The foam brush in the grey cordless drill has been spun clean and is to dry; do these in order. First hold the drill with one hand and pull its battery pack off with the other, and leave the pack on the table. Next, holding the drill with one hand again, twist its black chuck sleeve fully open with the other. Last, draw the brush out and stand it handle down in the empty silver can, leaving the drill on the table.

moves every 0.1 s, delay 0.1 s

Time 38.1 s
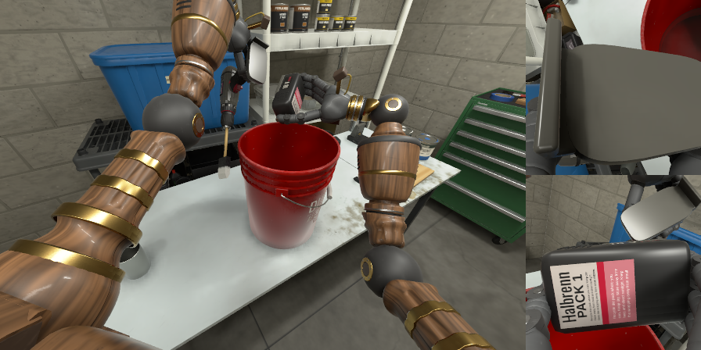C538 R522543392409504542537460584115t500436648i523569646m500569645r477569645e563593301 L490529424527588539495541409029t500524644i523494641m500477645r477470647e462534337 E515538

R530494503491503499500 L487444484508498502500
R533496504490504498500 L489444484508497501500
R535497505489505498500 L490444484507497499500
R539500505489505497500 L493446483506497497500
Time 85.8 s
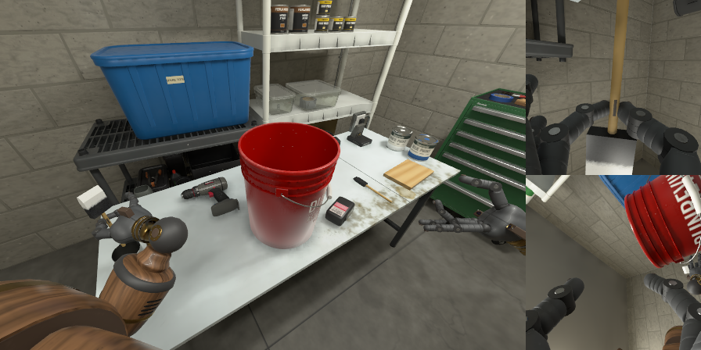C538 R619584345424469558449583478060t500461645i523602629m500539646r477602630e624613236 L398604343410523538460495409003t500512644i523421645m500491646r477423645e410636260 E515538

L500513500
L500521500
L500527500
L500529499
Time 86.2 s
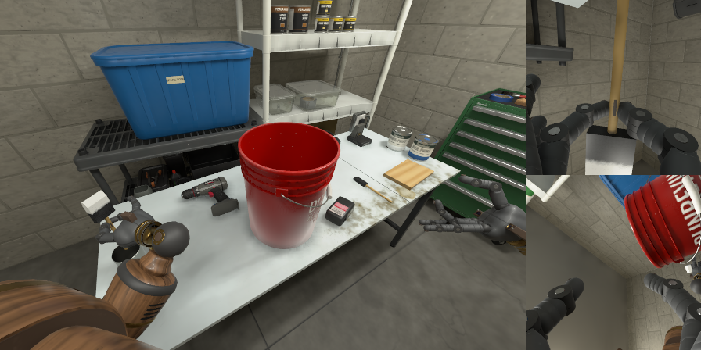C538 R619584345424469558449583478060t500461645i523602629m500539646r477602630e624613236 L398610343410523538460495408003t500512644i523423646m500491646r477423645e412637256 E515538

L500530500
L500530500
L500529499
L500526499
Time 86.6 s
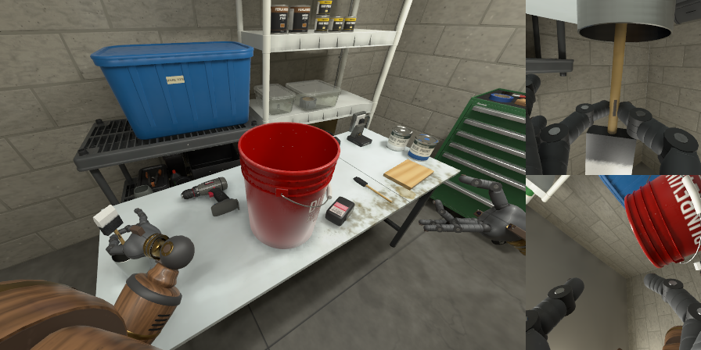C538 R619584345424469558449583478060t500461645i523602629m500539646r477602630e624613236 L398623343410523538460495408003t500512644i523423646m500491646r477423645e415638248 E515538

L500522500
L500516500
L500512500
L500508500
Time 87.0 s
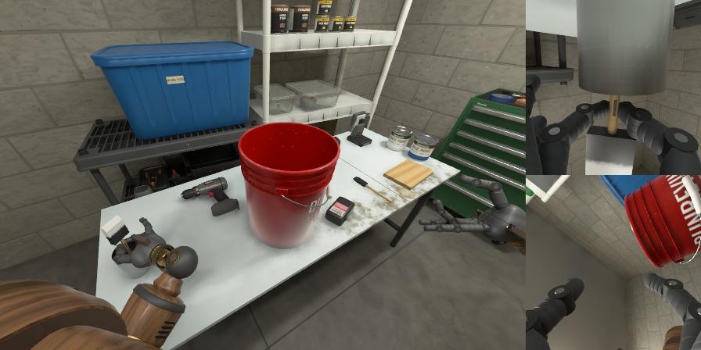C538 R619584345424469558449583478060t500461645i523602629m500539646r477602630e624613236 L398633343410523538460495408003t500512644i523423646m500491646r477423645e418639244 E515538

L500506500
hold
hold
hold
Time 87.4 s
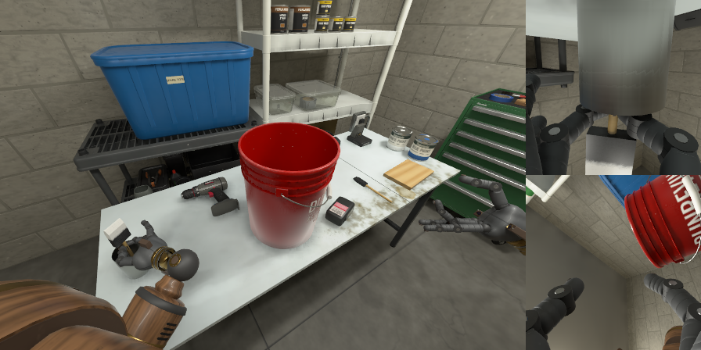C538 R619584345424469558449583478060t500461645i523602629m500539646r477602630e624613236 L398636343410523538460495408003t500512644i523423646m500491646r477423645e419639243 E515538

Lt500491496m500516493
Lt500501500m500501500
Lt500502500m500499500
Lt500503500m500498500
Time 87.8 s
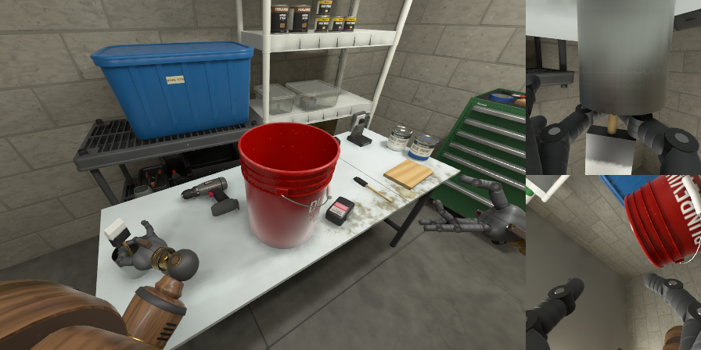C538 R619584345424469558449583478060t500461645i523602629m500539646r477602630e624613236 L398636343410523538460495409005t500513644i523423646m500490647r477423645e419639243 E515538

Lt500503500m500497499
Lt500508500i500493496m500490499r500493497
Lt500509501i500486492r500484491
Lt500506501i500481488r500483491
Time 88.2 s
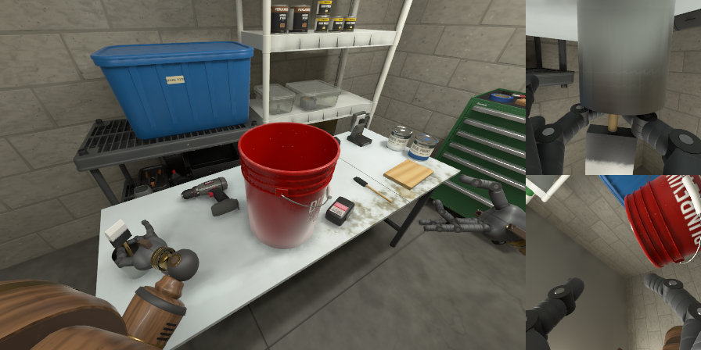C538 R619584345424469558449583478060t500461645i523602629m500539646r477602630e624613236 L398636343410523538460495409016t500518644i523420644m500484646r477419644e419639243 E515538

Li500484490r500485490
Li500488491r500489492
Li500493494r500492494
Li500497497
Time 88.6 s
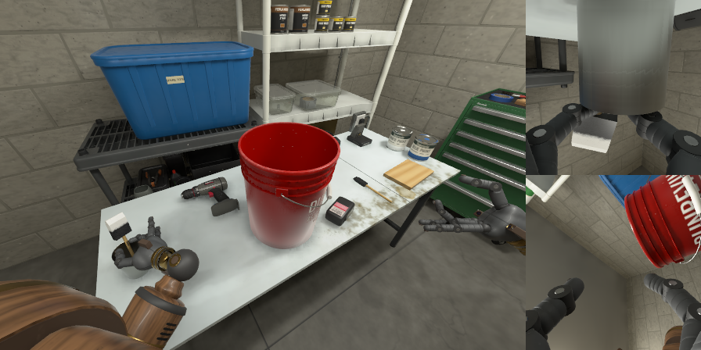C538 R619584345424469558449583478060t500461645i523602629m500539646r477602630e624613236 L398636343410523538460495409025t500522645i523400632m500479646r477401632e419639243 E515538

Li500496496m500500501r500498498
Li500496496r500498498
hold
hold
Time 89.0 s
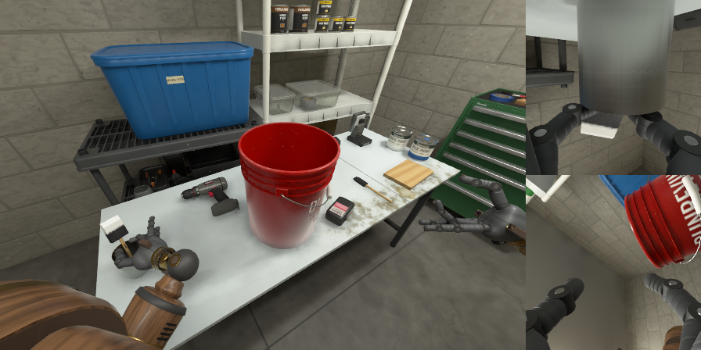C538 R619584345424469558449583478060t500461645i523602629m500539646r477602630e624613236 L398636343410523538460495409026t500522645i523402633m500479647r477400631e419639243 E515538

hold
L504497498t500508500i500494494m500492500
L509494497t500517500m500484500
L515489496i500496496m500484500
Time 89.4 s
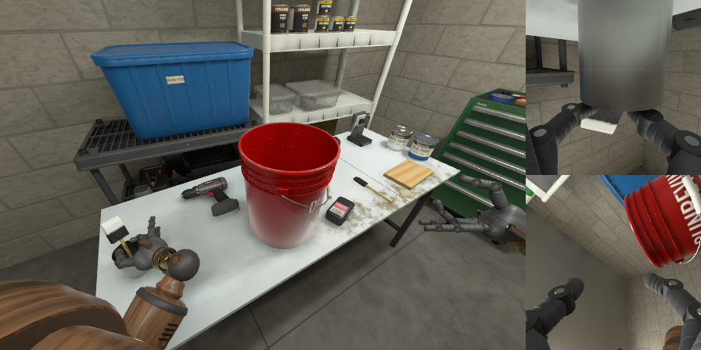C538 R619583345424469558449583478060t500461645i523602629m500539646r477602630e625613236 L400635342410523538460495409032t500525645i523402633m500476647r477400631e420639243 E515538

L519484495500499500500i500496496
L522480496500496500500t500506500
L523478497500494500500i500496496
L520481499500493500500
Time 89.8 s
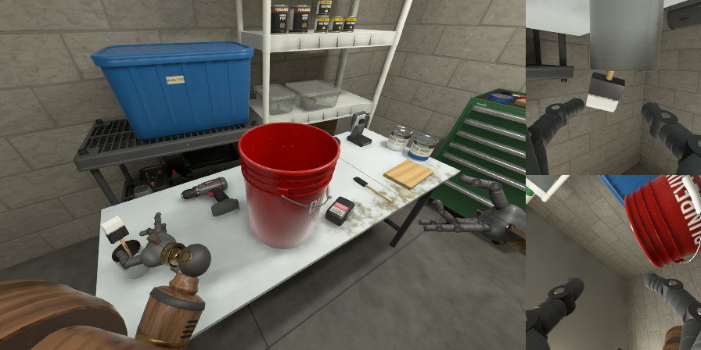C538 R619583345424469558449583478060t500461645i523602629m500539646r477602630e624613236 L408628341409524534463495407058t500538645i523402633m500463647r477399631e435642243 E515538

L514486500500494501500
L506492500
L501498500500499500500i500496496
hold
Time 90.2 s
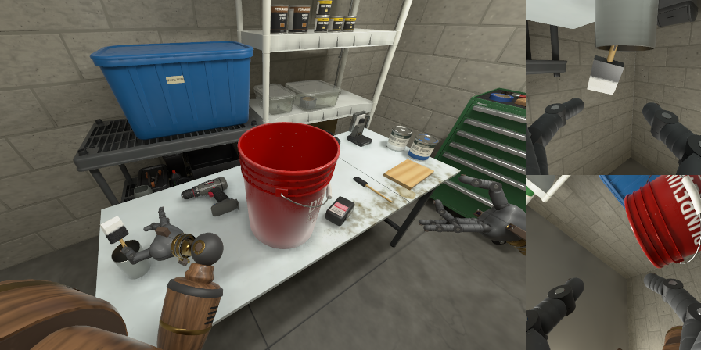C538 R618584345424469558449583478060t500461645i523602629m500539646r477602630e624613236 L413622340407523528470495405059t500539645i523402633m500462647r477399631e449643247 E515538

hold
hold
Li500496496
hold
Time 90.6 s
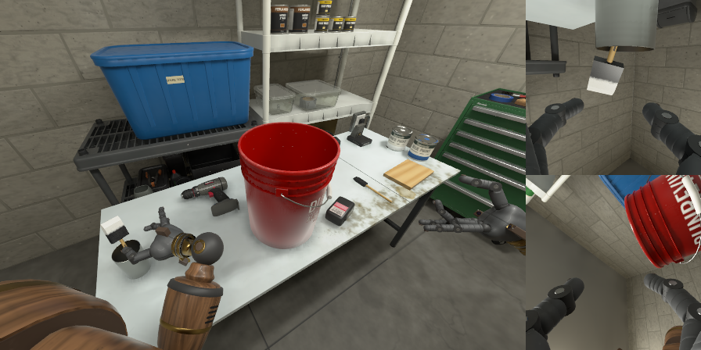C538 R618584345424469558449583478060t500461645i523602629m500539646r477602630e624613236 L413623340407523528470495405059t500539645i523402633m500462647r477399631e449643248 E515538

hold
hold
Li500496496
hold
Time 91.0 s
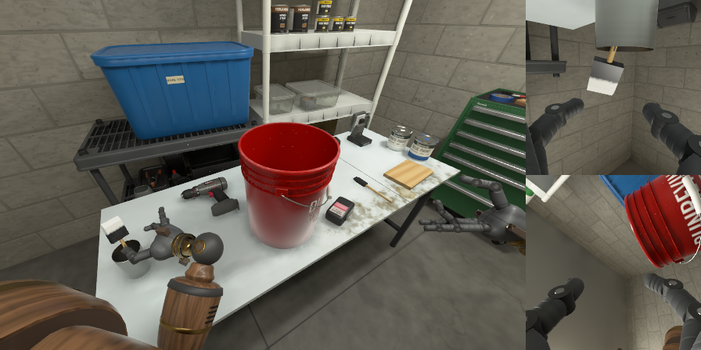C538 R619584345424469558449583478060t500461645i523602629m500539646r477602630e624613236 L413623340407523528470495405059t500539645i523402634m500462647r477399631e449643247 E515538

hold
hold
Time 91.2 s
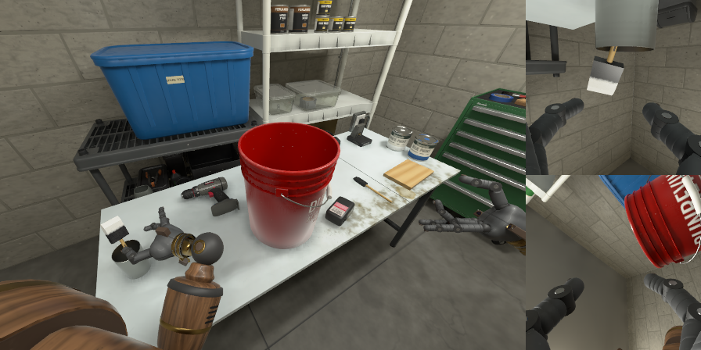C538 R619584345424469558449583478060t500461645i523602629m500539646r477602630e624613236 L413623340407523528470495405059t500539645i523403634m500462647r477399631e449643248 E515538

hold
Li500496496
hold
hold
hold
Li500496497
hold
hold
Li500496496
hold
Li500496497
Li500498498
Li500496496
Li500498498
done
